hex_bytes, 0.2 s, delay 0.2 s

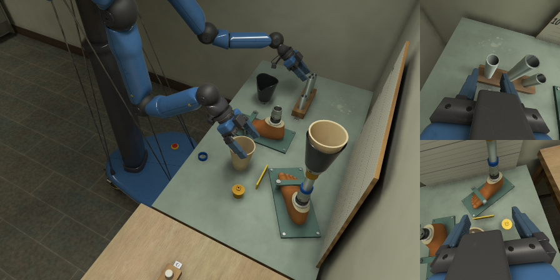R 131 808 715, 63 70 -34, -48 0 -88, 94. L 460 920 1266, 70 64 -31, -41 0 -91, 50. Base. Camera 1044, 0 74 67, 100 0 0

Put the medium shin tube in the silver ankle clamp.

80080080080080080000080180A8FA800800800786800800800
